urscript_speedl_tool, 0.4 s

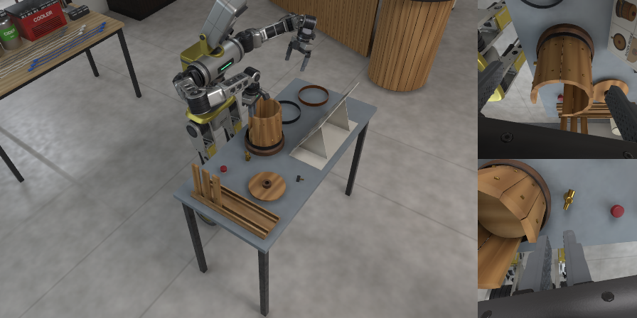R -4 1199 1422, -1 100 -3, -49 -3 -87, 15. L 216 1117 1692, -29 94 -19, 54 0 -84, 110. Base. Camera 1499, -4 73 69, 100 6 0

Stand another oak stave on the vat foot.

speedl(in_tool([0.005, 0.263, 0.017, -0.04, 0.00, 0.09]), a=5) # right
rq_move(166) # right
speedl(in_tool([0.000, 0.000, 0.000, 0.00, 0.00, 0.00]), a=5) # left
rq_move(0) # left
set_base([0.000, 0.000, 0.000])
